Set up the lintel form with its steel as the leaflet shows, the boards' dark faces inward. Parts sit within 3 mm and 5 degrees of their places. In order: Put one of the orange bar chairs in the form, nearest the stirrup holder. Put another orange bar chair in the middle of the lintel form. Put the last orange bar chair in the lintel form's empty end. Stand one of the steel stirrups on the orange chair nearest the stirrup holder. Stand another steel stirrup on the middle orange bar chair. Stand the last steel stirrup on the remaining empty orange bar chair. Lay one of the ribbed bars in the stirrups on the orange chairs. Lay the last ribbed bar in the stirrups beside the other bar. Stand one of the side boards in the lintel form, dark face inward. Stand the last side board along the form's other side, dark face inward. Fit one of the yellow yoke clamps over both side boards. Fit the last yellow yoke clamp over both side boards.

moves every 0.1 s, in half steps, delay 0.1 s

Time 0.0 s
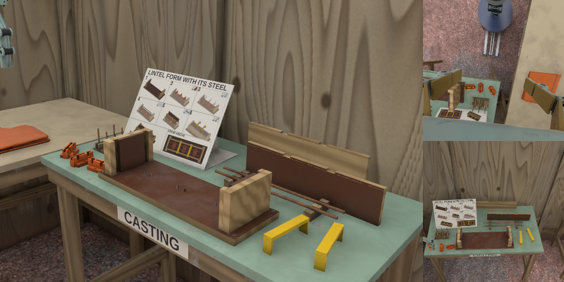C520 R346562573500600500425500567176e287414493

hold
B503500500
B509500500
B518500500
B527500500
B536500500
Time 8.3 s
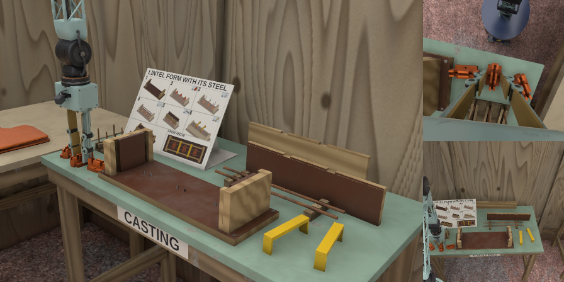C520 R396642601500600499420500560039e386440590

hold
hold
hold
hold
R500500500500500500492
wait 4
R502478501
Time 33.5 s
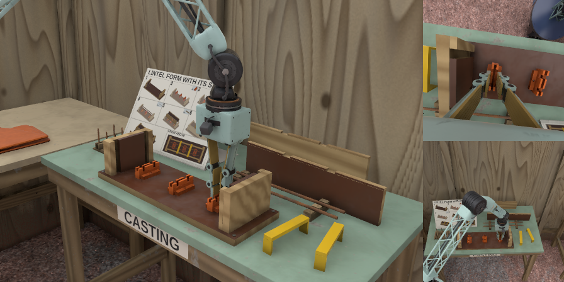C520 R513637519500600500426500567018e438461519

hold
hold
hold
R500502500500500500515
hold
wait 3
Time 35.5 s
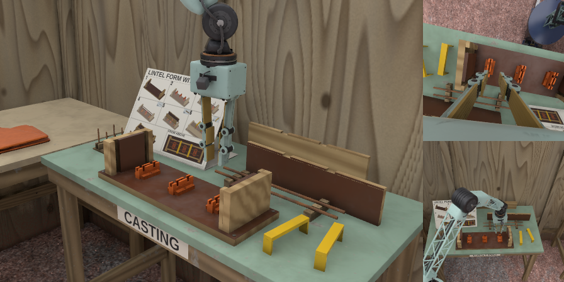C520 R506607527501600499418501557046e419442523

R436492580501466503540
R434502582501464503538
R432500581501464503500
R431500583501464503500
R433502584501464503500
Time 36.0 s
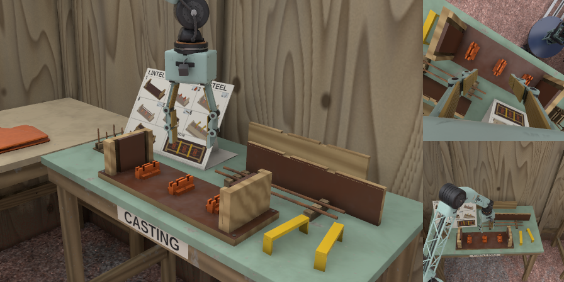C520 R490605547501600498405502530098e410436533

R433502584503464503500
R433500584503464503500
R431502583503464505500
R431502583503464505500
R433502584503464503500
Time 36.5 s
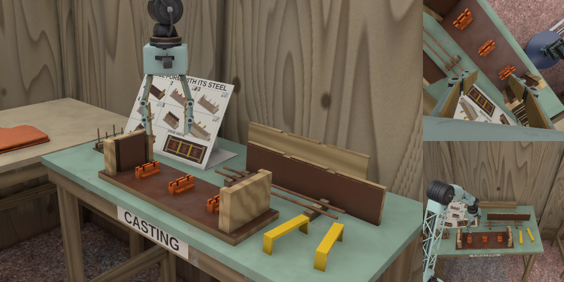C520 R471606569501600498400501496098e399431545

R431502583503464503500
R433500584503464503500
R433500584503464503500
R433502584503464503500
R431504583503464503500
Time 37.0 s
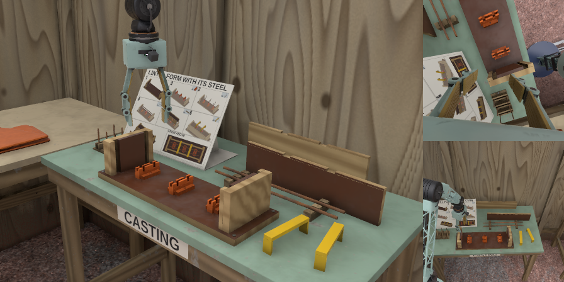C520 R452606592502600498407501462098e389428557

R433502584503464505500
R433502584503464505500
R434512580503466503500
R439524573505468504500
R453542556505474504500
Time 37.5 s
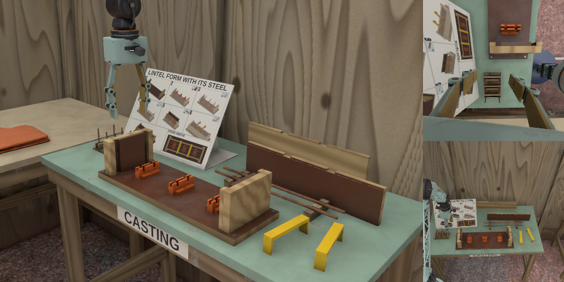C520 R432608616501600498427500431098e379428572

R471554539503482503500
R484550522
R493538508503498503500
R497522501
R498512499
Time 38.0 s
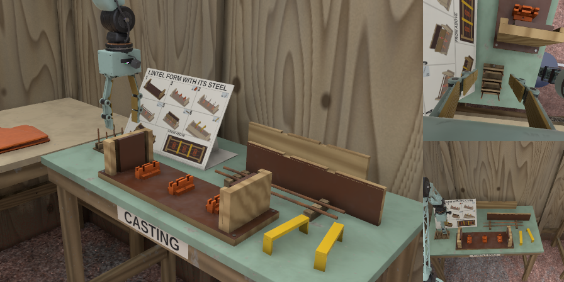C520 R428619622500600499433499426098e383434580

R500506500
hold
hold
hold
R500516500
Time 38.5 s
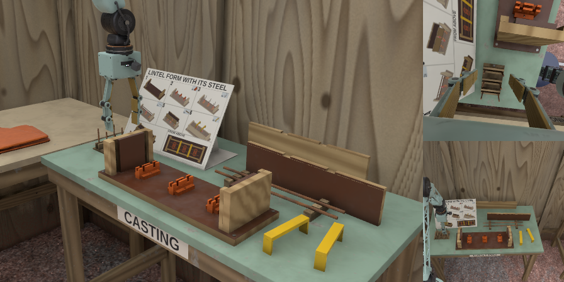C520 R428620622500600500433500426098e384434580

R498532499
R498546499
R498548499
R500542500
R500528500
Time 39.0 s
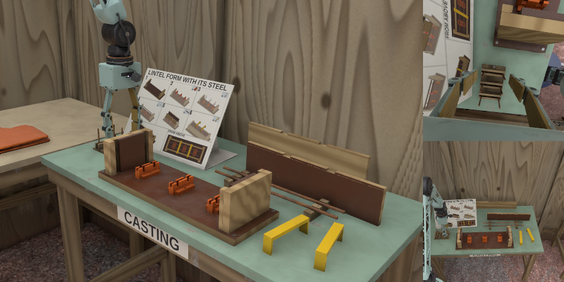C520 R428631622499600499433499426098e390441586

R500512500
hold
R500500500
R500500500501498498468
hold
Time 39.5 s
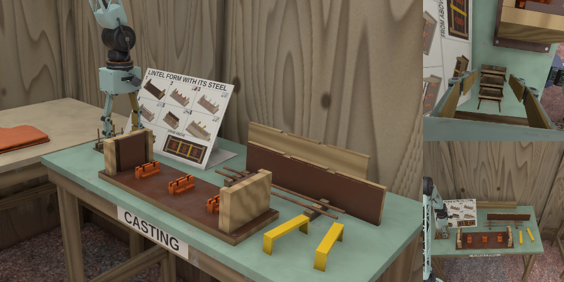C520 R428633622500600500434500425098e391442587

R500500500500500500500
hold
hold
hold
R500500500500500500492
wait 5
R500480500
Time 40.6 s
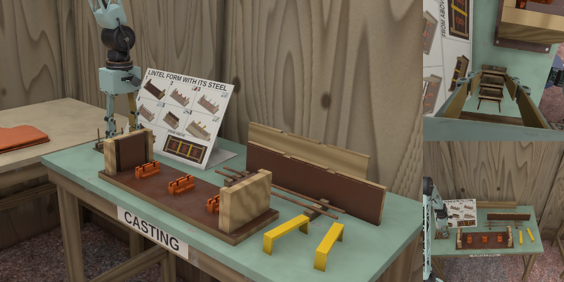C520 R428633622500600500434500425073e391442587

R501456498
R501428496
R504414493
R511404480
R517406466
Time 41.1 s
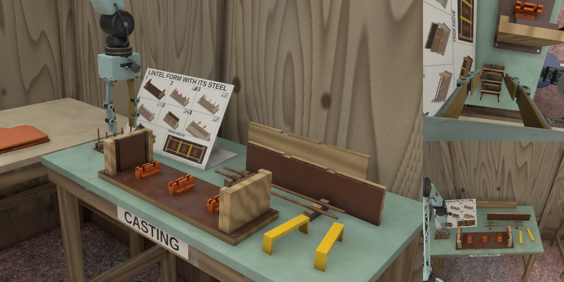C520 R429616620501600500434501425073e380430575

R527418448
R539432433
R547452420
R550468411
R550486405
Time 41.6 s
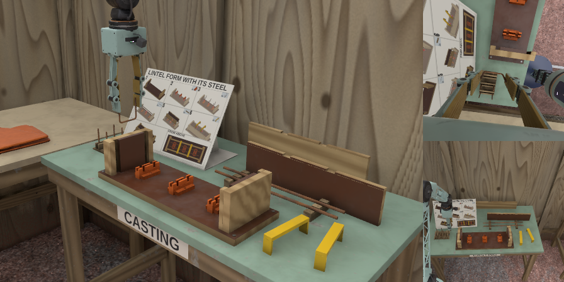C520 R437598606500600502434501425073e375423560

R550498405
R551512407
R550524409
R545546418
R537566430
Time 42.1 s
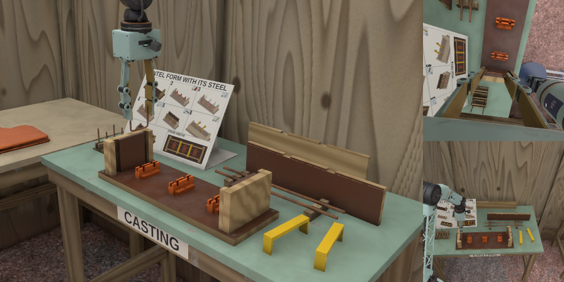C520 R452599578499600502434501425073e386424546

R525576454
R512572475
R504556489
R499536496
R498520499
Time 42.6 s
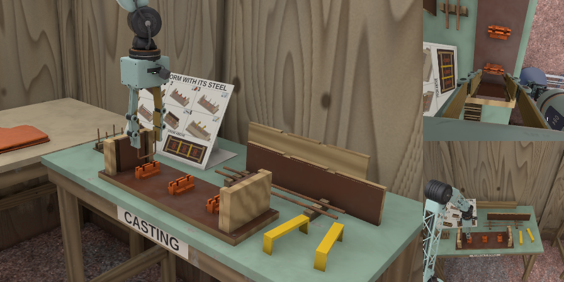C520 R457616569500600500434500425073e398431547

R500512500
hold
hold
hold
R500506500
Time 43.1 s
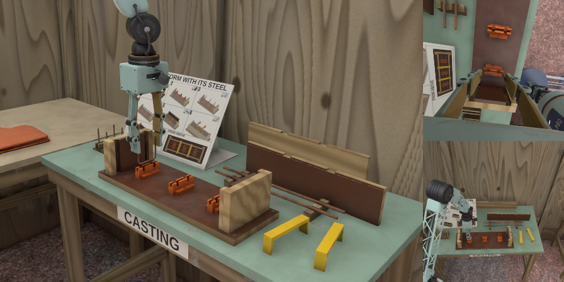C520 R457619569500600500434500425073e400432548

R500512500499502502500
R500518500
R500520500500500500500
R500522500
R500522500
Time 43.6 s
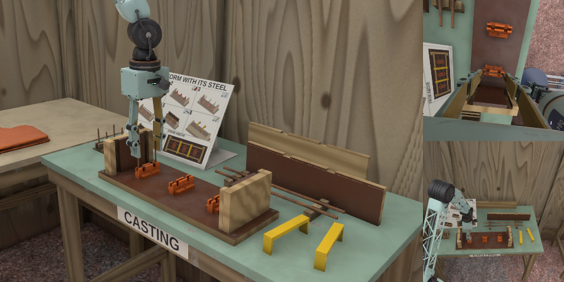C520 R457623569500600500433499426073e404435550

R500518500
R500514500
hold
hold
hold
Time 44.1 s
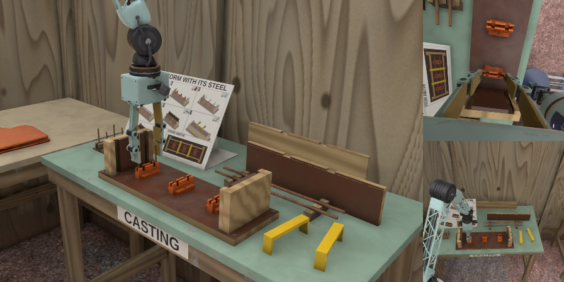C520 R457626569500600500433500426073e406437551

R500502500500500500515
hold
hold
hold
hold
hold
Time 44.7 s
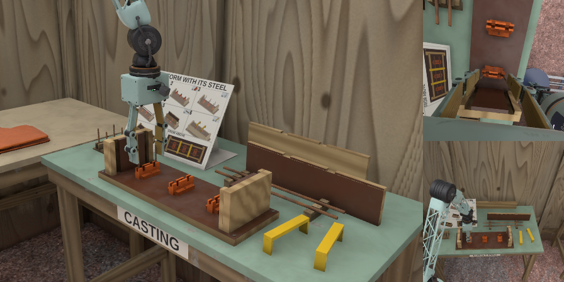C520 R457627569500600500433500426088e406437551

hold
hold
hold
R500480500
R500458500
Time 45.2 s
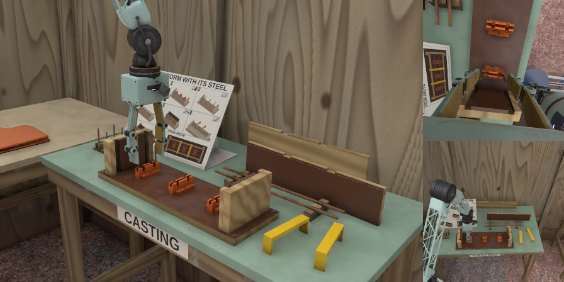C520 R457626569500600500433500426088e405436550

R497440503
R494432511500500500510
R481434532
R468446553
R458464573
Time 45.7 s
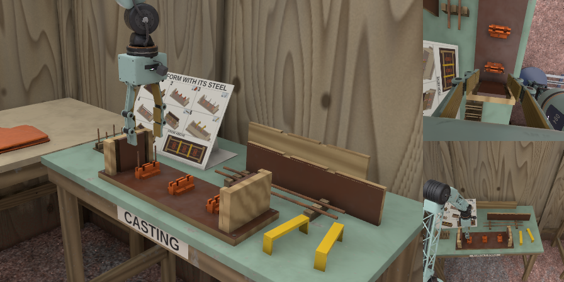C520 R455611572500600500433500426088e393428548

R450478583
R447488588
R445496587
R444500589
R446504590
